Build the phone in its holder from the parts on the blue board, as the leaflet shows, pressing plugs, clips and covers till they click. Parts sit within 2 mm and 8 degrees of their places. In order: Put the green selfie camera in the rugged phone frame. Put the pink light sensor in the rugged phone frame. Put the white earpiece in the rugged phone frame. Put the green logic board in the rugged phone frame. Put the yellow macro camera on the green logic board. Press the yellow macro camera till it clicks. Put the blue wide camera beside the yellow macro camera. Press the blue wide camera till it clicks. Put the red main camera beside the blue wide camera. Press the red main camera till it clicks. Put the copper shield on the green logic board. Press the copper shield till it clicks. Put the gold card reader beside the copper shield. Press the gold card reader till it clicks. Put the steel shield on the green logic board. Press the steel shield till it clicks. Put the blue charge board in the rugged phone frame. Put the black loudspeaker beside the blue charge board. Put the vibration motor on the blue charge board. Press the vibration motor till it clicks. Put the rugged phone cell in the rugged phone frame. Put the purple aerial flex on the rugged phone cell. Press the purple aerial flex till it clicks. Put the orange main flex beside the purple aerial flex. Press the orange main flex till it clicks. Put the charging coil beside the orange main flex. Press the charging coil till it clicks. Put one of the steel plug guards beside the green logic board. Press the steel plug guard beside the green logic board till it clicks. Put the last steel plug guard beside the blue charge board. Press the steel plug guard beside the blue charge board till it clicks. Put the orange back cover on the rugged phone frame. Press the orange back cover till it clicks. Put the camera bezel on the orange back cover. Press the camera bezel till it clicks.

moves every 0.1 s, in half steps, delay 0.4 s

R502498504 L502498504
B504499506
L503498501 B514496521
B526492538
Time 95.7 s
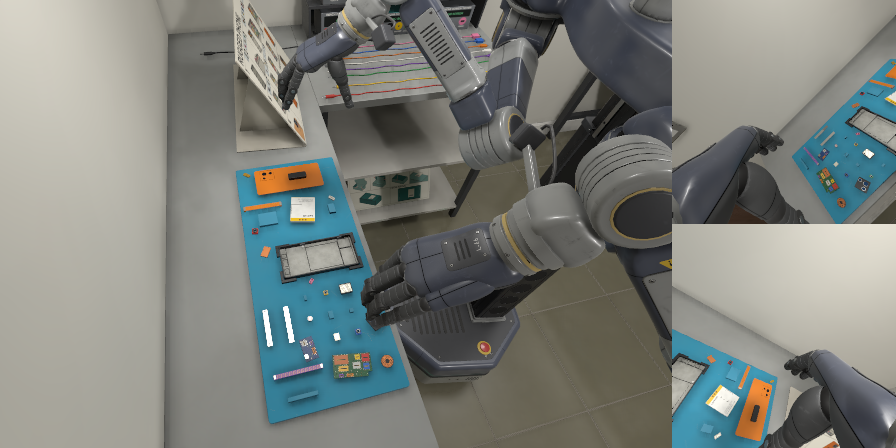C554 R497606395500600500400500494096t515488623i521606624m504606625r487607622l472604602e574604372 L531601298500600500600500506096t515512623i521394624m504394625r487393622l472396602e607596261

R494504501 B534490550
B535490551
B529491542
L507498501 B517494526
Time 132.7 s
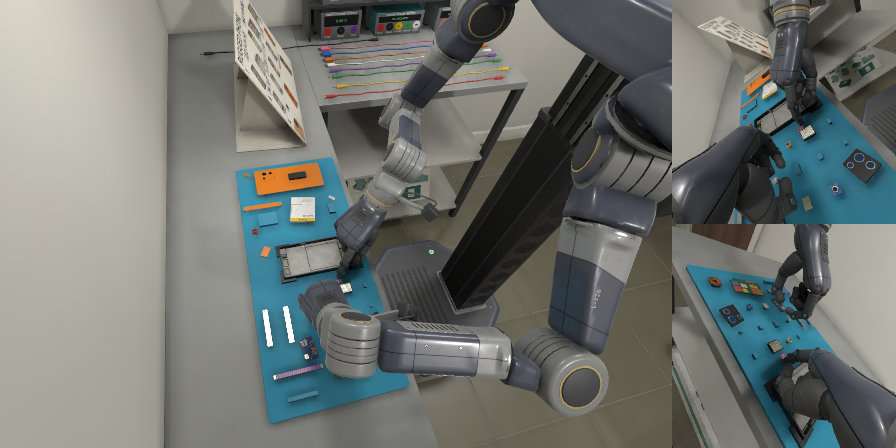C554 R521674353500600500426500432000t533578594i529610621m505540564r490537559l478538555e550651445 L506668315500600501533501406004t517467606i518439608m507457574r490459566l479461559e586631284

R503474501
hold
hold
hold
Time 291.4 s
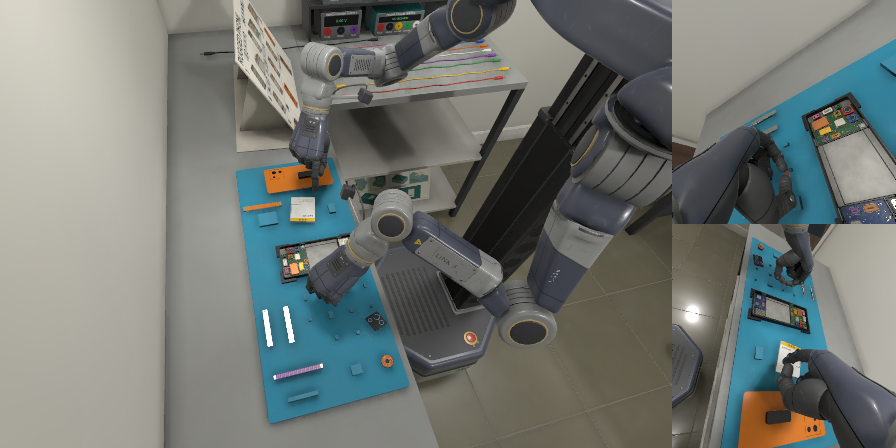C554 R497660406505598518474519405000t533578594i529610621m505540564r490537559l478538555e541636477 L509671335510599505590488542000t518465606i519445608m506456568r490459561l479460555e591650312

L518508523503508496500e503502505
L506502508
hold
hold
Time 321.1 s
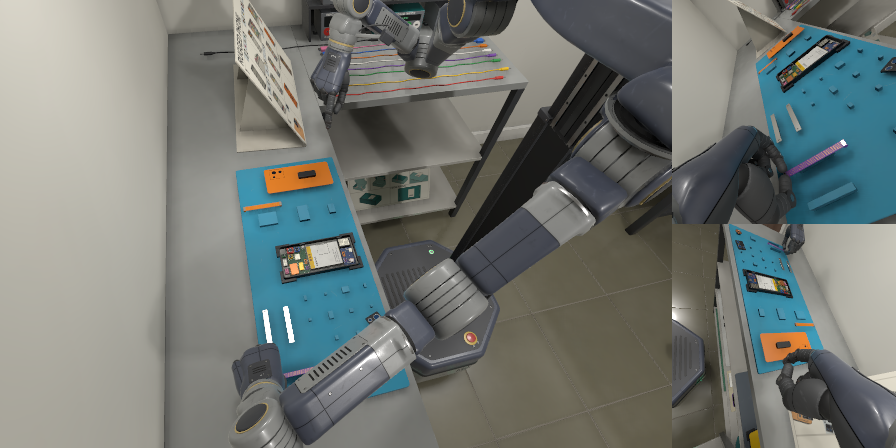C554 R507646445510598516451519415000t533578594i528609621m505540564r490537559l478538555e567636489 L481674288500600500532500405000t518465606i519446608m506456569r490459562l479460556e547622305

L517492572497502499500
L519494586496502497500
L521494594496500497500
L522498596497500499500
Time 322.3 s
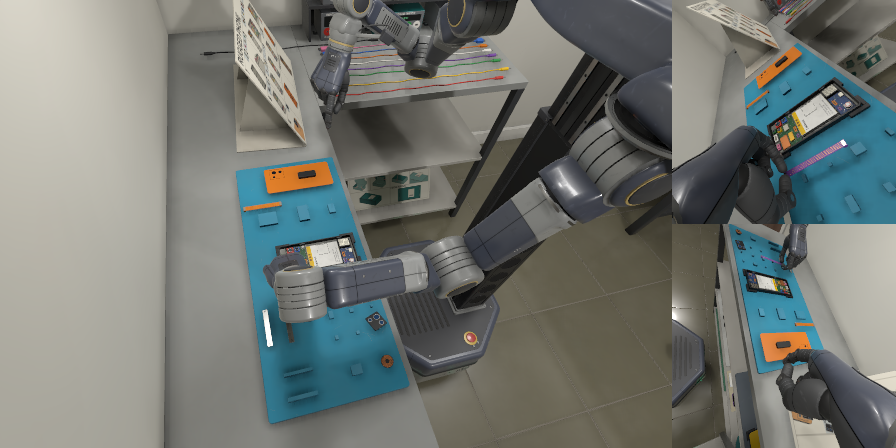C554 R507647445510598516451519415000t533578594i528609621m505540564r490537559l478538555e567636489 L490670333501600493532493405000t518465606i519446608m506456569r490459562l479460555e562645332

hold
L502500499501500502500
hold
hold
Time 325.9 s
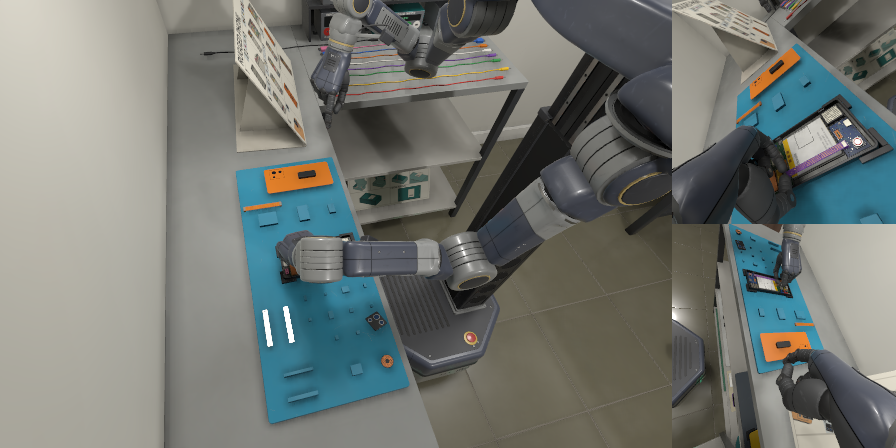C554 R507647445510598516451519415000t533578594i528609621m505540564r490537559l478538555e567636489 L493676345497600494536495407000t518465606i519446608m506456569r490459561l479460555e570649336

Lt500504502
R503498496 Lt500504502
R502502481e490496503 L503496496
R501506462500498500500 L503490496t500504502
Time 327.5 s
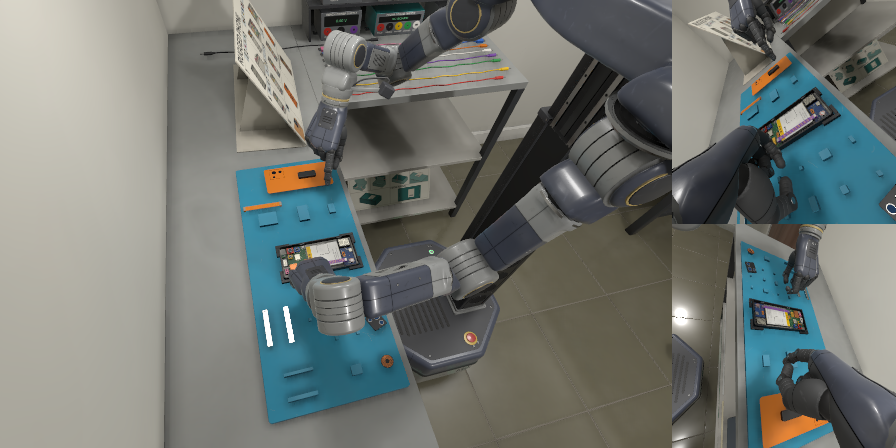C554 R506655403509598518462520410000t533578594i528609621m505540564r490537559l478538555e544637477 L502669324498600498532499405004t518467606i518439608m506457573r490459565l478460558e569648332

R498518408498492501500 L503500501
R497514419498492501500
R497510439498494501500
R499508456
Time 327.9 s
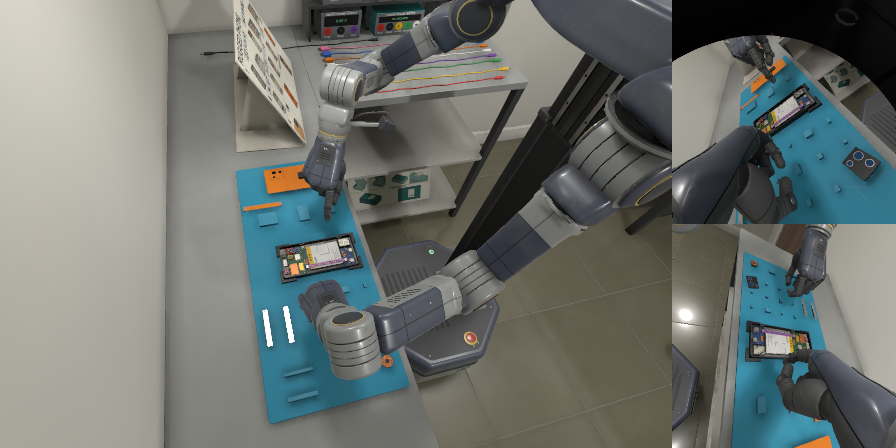C554 R505659378507598519469520407000t533578594i528609621m505540564r490537559l478538555e528634462 L506668315499600500531501405004t518467606i518439608m506457574r490459566l479461560e569647325

R500504478498498501500
hold
hold
hold
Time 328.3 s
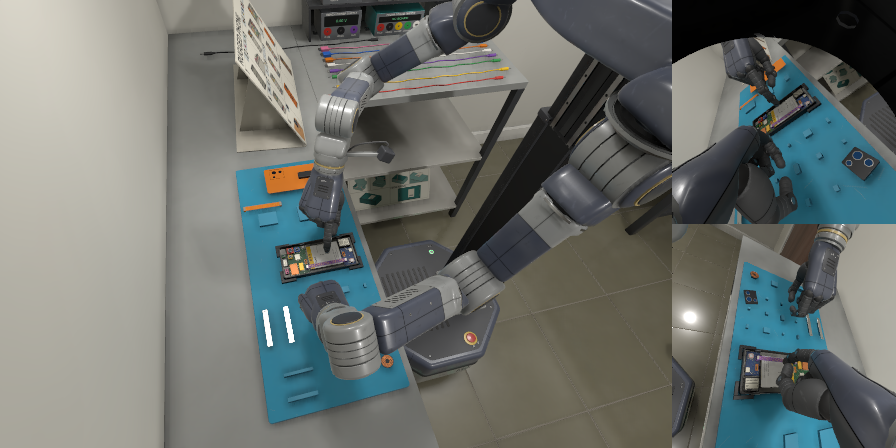C554 R505662364506598519473520406000t533578594i528609621m505540564r490537559l478538555e522632451 L506668315500600500531500405004t518467606i518439608m506457574r490459566l479461560e569647325

hold
hold
L501498502
R502498504
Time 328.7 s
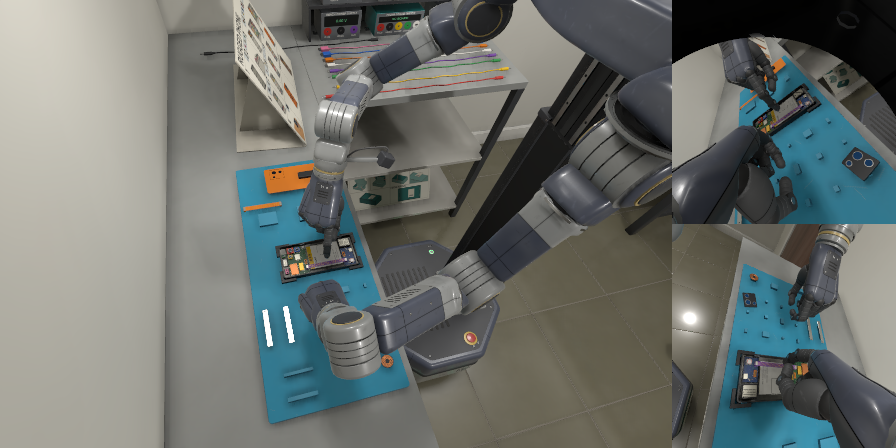C554 R505662363506598518474519405000t533578594i528609621m505540564r490537559l478538555e521632451 L506668315500600500531500405004t518467606i518439608m506457574r490459566l479461560e569647325

hold
R501500502
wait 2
R502514499
R502530499501500502500
R503530501
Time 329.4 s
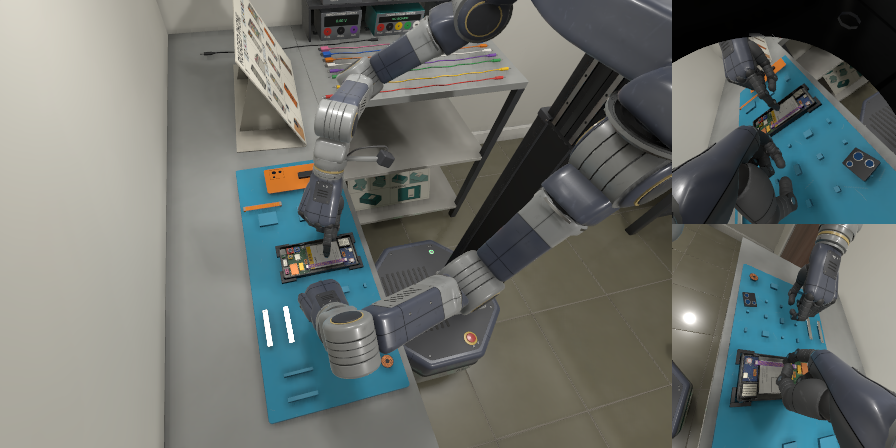C554 R505663363506598518474519405000t533578594i528609621m505540564r490537559l478538555e522632451 L506668315500600500531500405004t518467606i518439608m506457574r490459566l479461560e569647325

R503522501e504504505
R503516501
R501514502
R501518502
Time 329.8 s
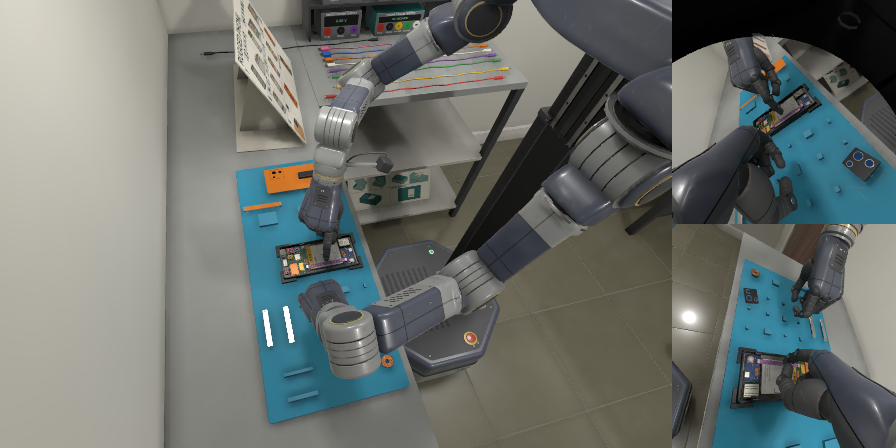C554 R505667363505598519474520405000t533578594i528609621m505540564r490537559l478538555e523633451 L506668315500600500531500405004t518467606i518439608m506457574r490459566l479461560e569647325

R501528502
R502538504i500501500
R502546504
R502546504
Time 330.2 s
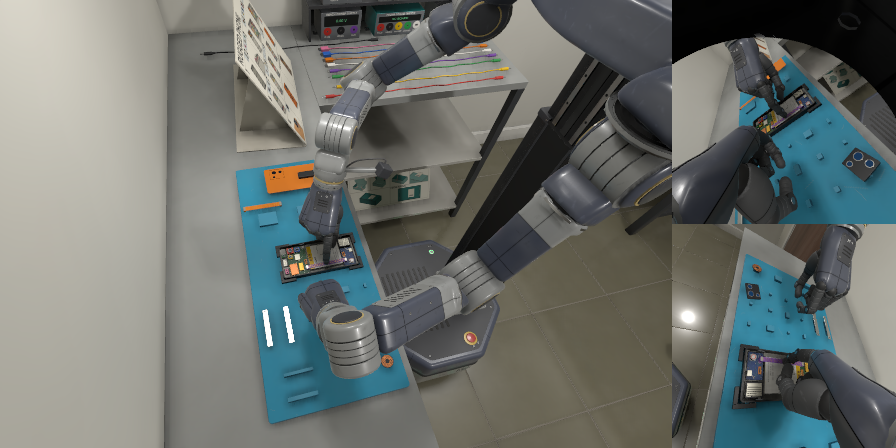C554 R505670363504598517474518405000t533578594i529609621m505540564r490537559l478538555e525635452 L506668315500600500531500405004t518467606i518439608m506457574r490459566l479461560e569647325

R501540502i500503500
R503522501
R503504501i500503500
R502488499
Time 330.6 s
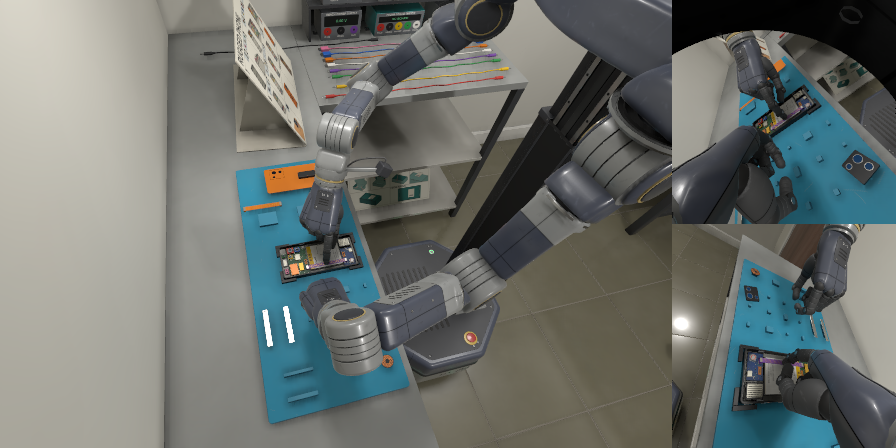C554 R505671363503599511474511404000t533578594i529608621m505540564r490537559l478538555e528637454 L507668316500600500531500405004t518467606i518439608m506457574r490459566l479461560e569647325

R502474499i500503499
R504460500
R505456502i500500499e472474493
R504472503i500499500
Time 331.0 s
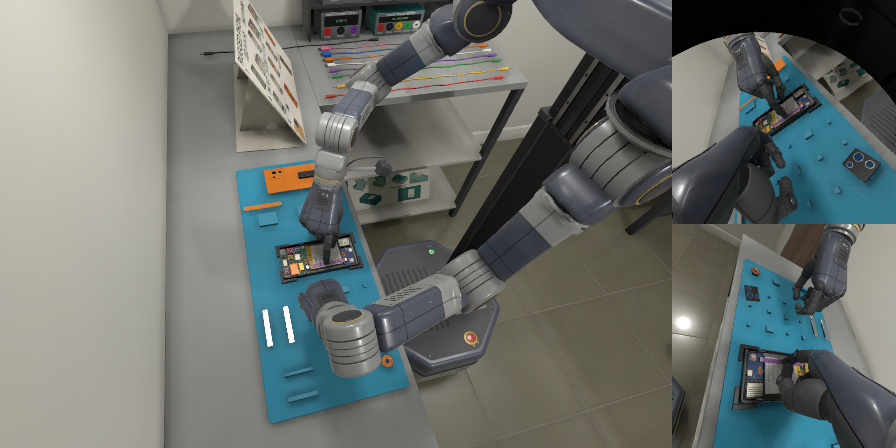C554 R504670363505599515474516405000t533578594i529609622m505540564r490537559l478538555e526636453 L506668315500600500531500405004t518467606i518439608m506457574r490459566l479461560e569647325

hold
L501500502
hold
R501500506 L500498504t500502501i500498500
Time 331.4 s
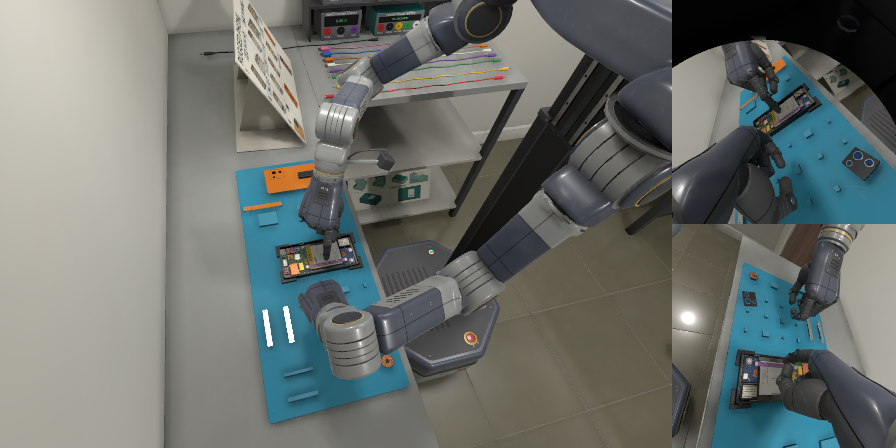C554 R505663363505598518474519405000t533578594i529610621m505540564r490537559l478538555e522632451 L506668315500600500531500405004t518467606i518439608m506457574r490459566l479461560e569647325

R498498523 L492500515
R494498547 L479500530t500501500
R488496572 L464500549
R485496589 L451502564
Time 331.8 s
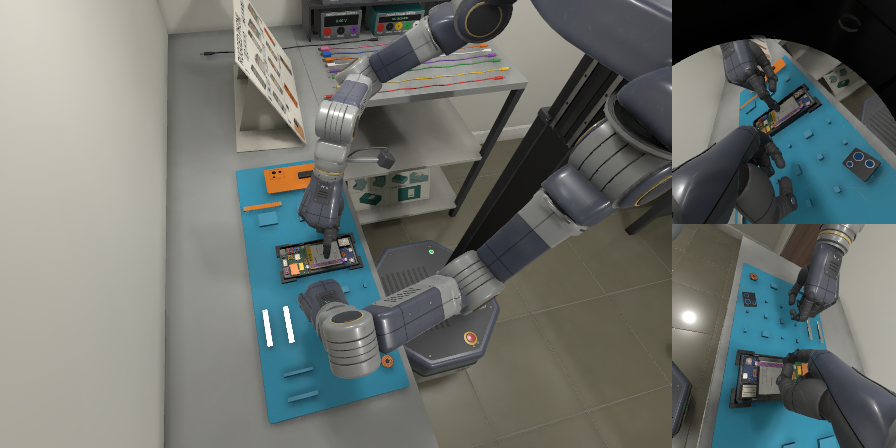C554 R505663363505598519474520405000t533578594i529610621m505540564r490537559l478538555e521631451 L506668315500600500531500405004t518467606i518439608m506457574r490459566l479461560e569647325

R484494596 L443502574
R484494596e542504564 L437502581
R483494595 L435504582
R484496592499498498500 L435504582
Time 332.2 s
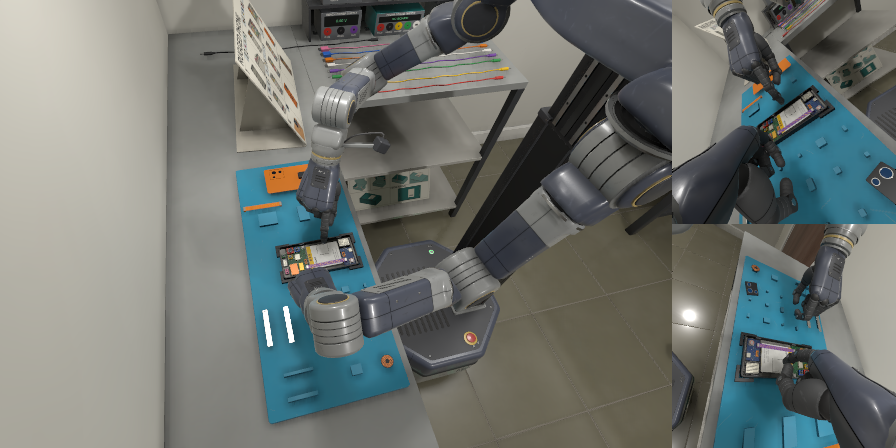C554 R502662377505598519474519405000t533578594i529610621m505540564r490537559l478538555e527634461 L498668325500600500531500405006t518468606i518437608m506456574r490459566l479461560e566646327

R488496577 L435504582
R492496557 L435504582
R497498530 L435504582
L435504582
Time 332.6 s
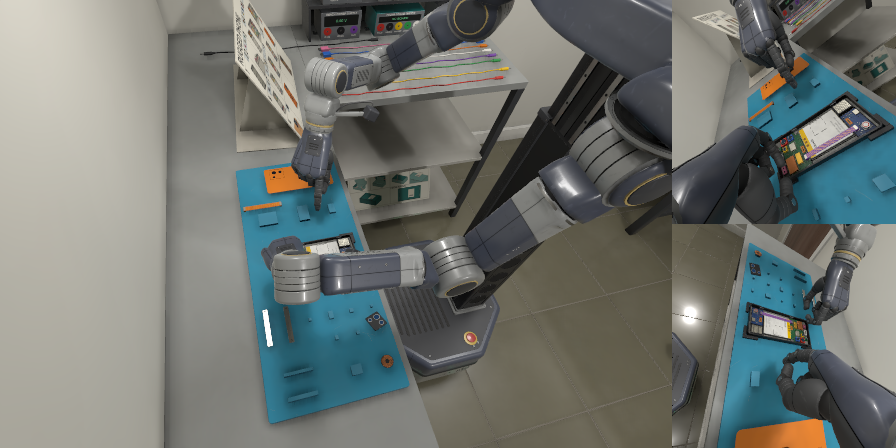C554 R498661398505598518474519405000t533578594i529610621m505540564r490537559l478538555e538636474 L484669342501600500531500405006t518468606i518437608m506456574r490459566l479461560e558642331

L435504582
L436504580
L440504573
L445502566
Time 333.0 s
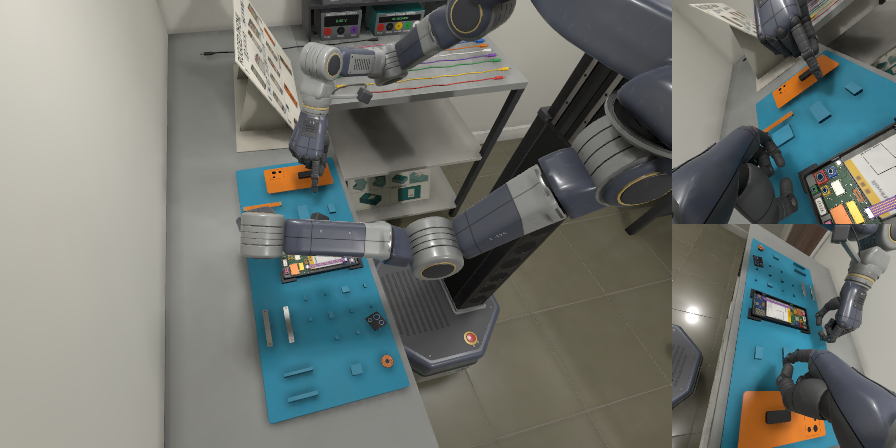C554 R497661406505598518475518405000t533578594i529610621m505540564r490537559l478538555e542636477 L469671361501600500531500405006t518468606i518437608m506456574r490459566l479461560e548634337

L459502553
L473500535
L488498517
hold
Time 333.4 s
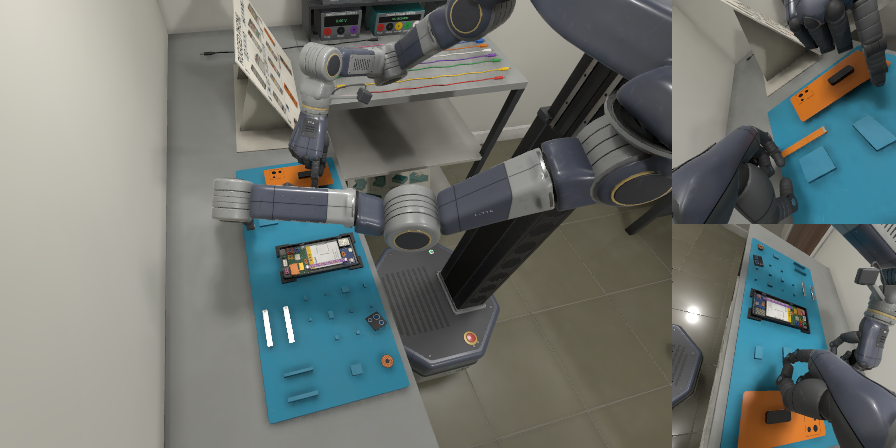C554 R496661406505598518475519405000t533578594i529610621m505540564r490537559l478538555e541636477 L457672375501600500531500405006t518468606i518437608m506456574r490459566l479461560e539623342

hold
hold
hold
hold
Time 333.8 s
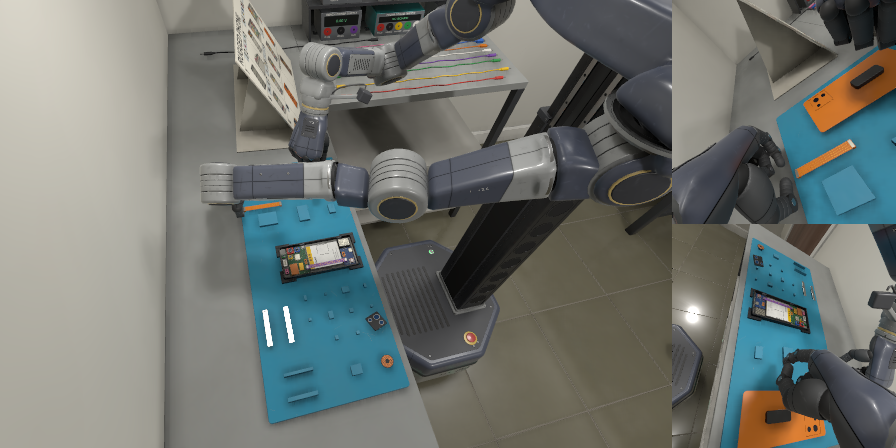C554 R497661406505598518475519405000t533578594i529610621m505540564r490537559l478538555e541636477 L451672382500600500531500405006t518468606i518437608m506456574r490459566l479461560e531608346

hold
hold
R503498496
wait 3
L511512504500502500500
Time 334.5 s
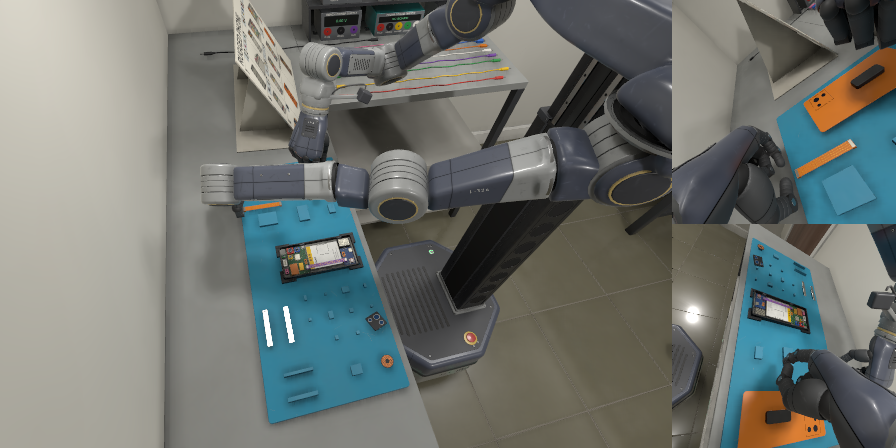C554 R497661406505598518475519405000t533578594i529610621m505540564r490537559l478538555e541636477 L451672382500600500531500405006t518468606i518437608m506456574r490459566l479461560e531608346

L517522507
L515520504
L509514500
L505508497
L504504498
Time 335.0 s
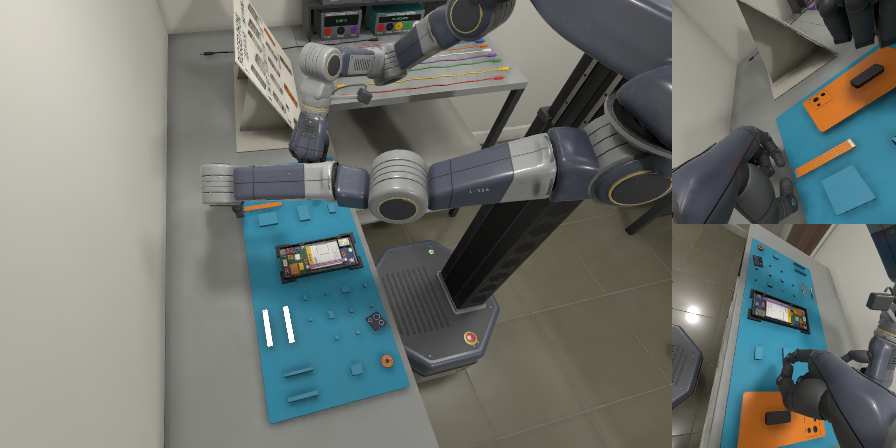C554 R497661406505598518475519405000t533578594i529610621m505540564r490537559l478538555e541636477 L452674383500600500530500405006t518468606i518437608m506456574r490459566l479461560e532609346

hold
hold
hold
hold
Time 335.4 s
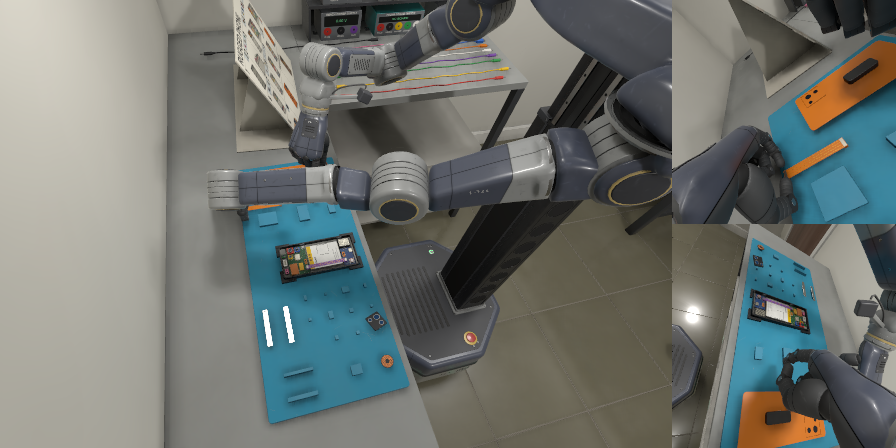C554 R497661406505598518475519405000t533578594i529610621m505540564r490537559l478538555e541636477 L453677383500600500530500405006t518468606i518437608m506456574r490459566l479461560e532610346

hold
L507496497
hold
hold
hold
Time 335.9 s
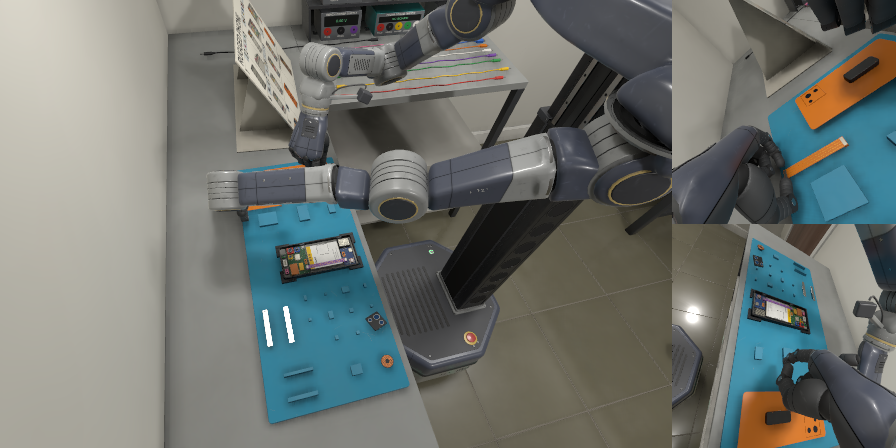C554 R497661406505598518475519405000t533578594i529610621m505540564r490537559l478538555e541636477 L453678383500600500530500405006t518468606i518437608m506456574r490459566l479461560e532609346

Lt500496500i500505500
Lt500495500
Li500505500
Li501506499
Lt500502500i500502499
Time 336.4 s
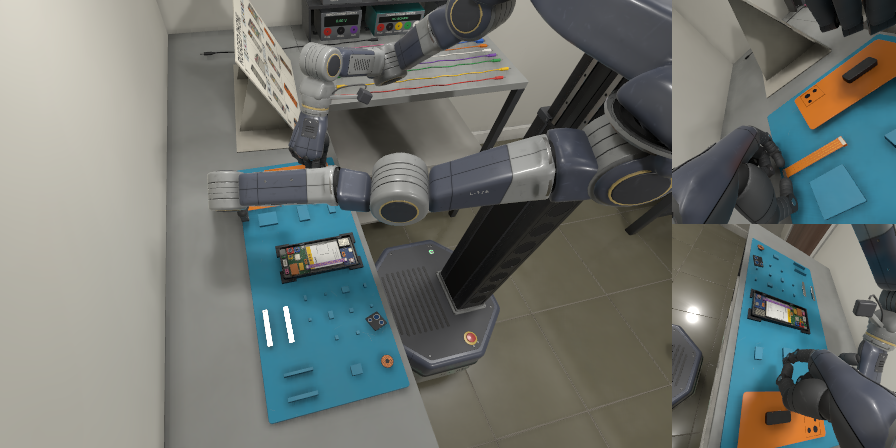C554 R497661406505598518475519405000t533578594i529610621m505540564r490537559l478538555e541636477 L453678383500600500530500405005t518468606i518438608m506456574r490459566l479461560e532610346

Lt500501499i500502498m500500498r500500498l500499498
Lm500500497r500500497l500500498
Lt500497498i500502499m500500497l500500497
Lt500497499m500500497r500500497l500500498
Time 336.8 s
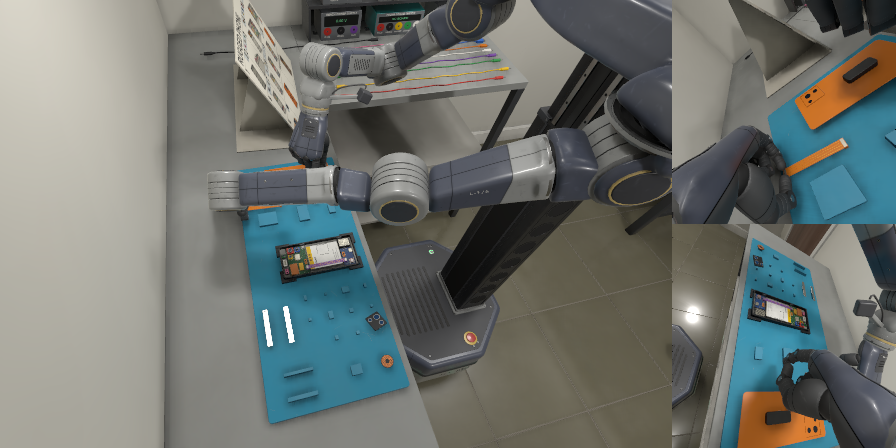C554 R497661406505598518475519405000t533578594i529610621m505540564r490537559l478538555e541636477 L453677383500600500530500405000t517465607i518442609m506457574r490459566l479461560e532610346

L505492497m500500497l500499498
L505484497r499499498
L506478499l500499499
L504472500
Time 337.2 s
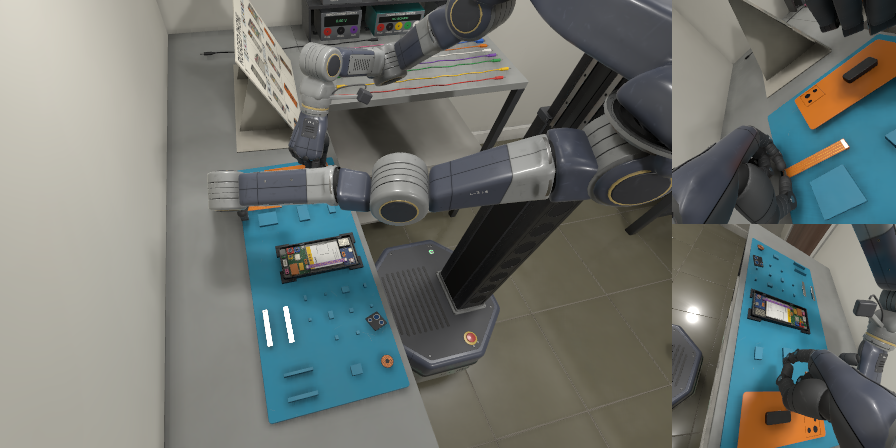C554 R497661406505598518475519405000t533578594i529610621m505540564r490537559l478538555e541636477 L453678383500600500530500405001t517466606i518443608m506456570r491459563l479461557e532610346

L504476500
L505480496
L517486485
L531488472
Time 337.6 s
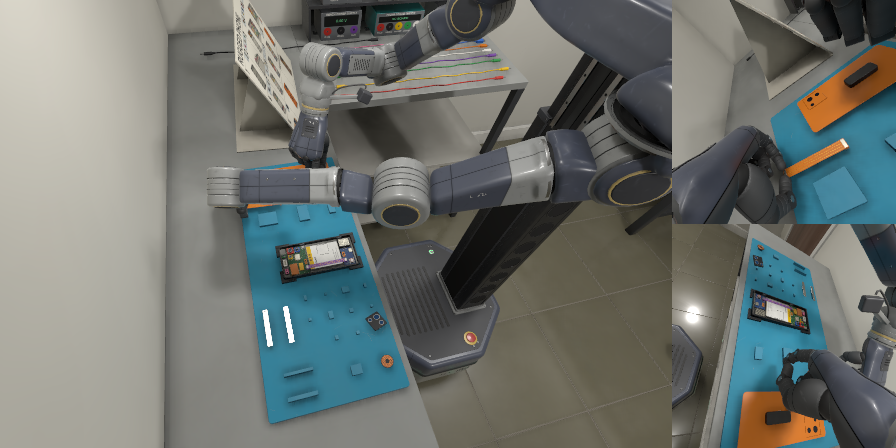C554 R497661406505598518475519405000t533578594i529610621m505540564r490537559l478538555e541636477 L453674383500600500530500405001t517465606i518443608m506456568r490459561l478460555e533613346

L551490458497500499500
L562490445
L573492436497498499500
L580494430
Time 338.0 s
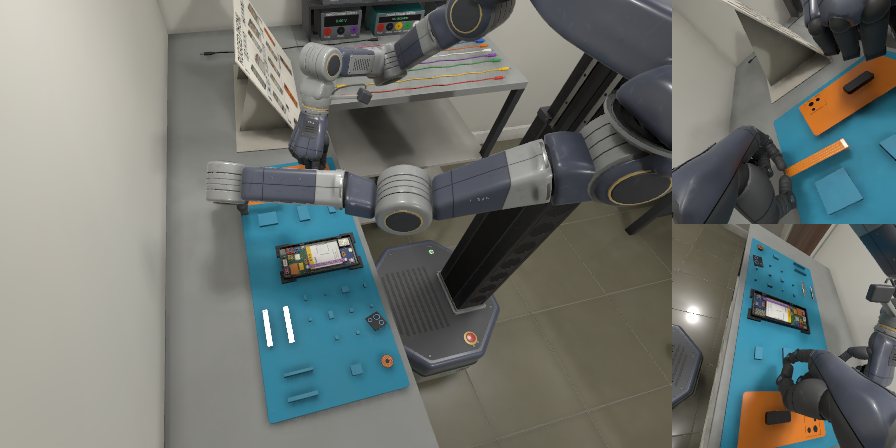C554 R496661406505598518475519405000t533578594i529610621m505540564r490537559l478538555e541636477 L456670380500600500530500405001t517465606i518443608m506456568r490459561l478460555e537620345

L582500427496500497500
L581504428496500497500
L574506433
L567508441497500499500
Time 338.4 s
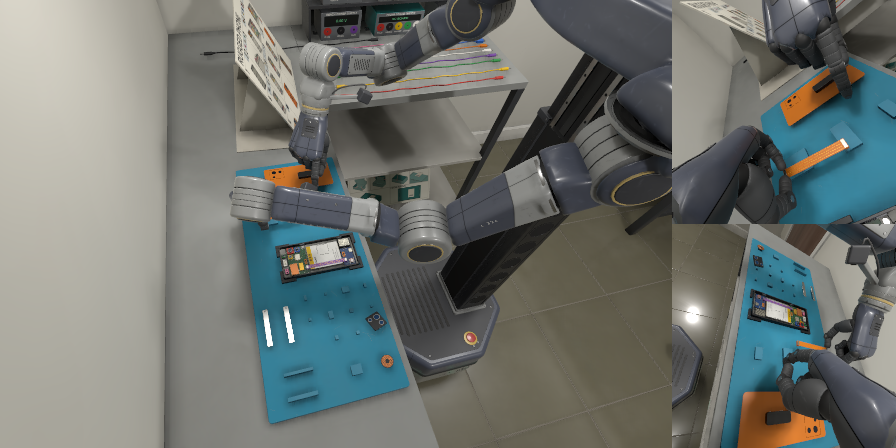C554 R497661406505598518475519405000t533578594i529610621m505540564r490537559l478538555e541636477 L471669367500600498531498405001t517465606i518443608m506456568r490459561l478460555e550636339

L552510455
L535510467499500498500
L520506481
L506502495499500498500
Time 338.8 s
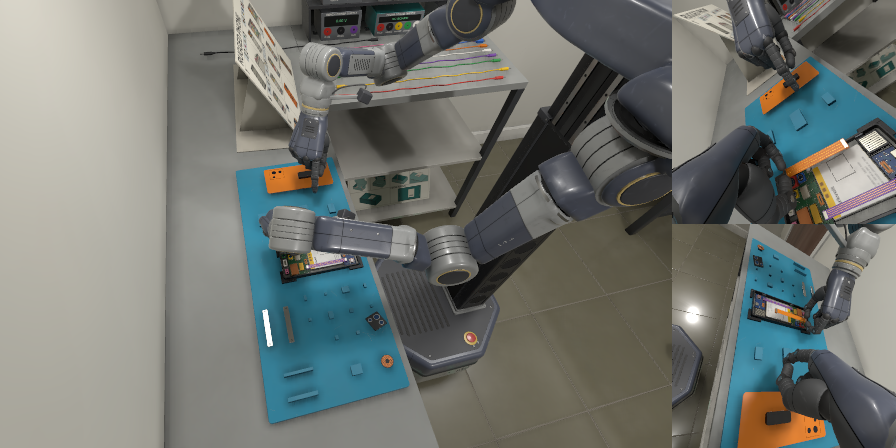C554 R497661406505598518475519405000t533578594i529610621m505540564r490537559l478538555e541636477 L488670353500600496532496405001t517465606i518443608m506456568r490459561l478460555e563645335

hold
hold
L502498499
hold
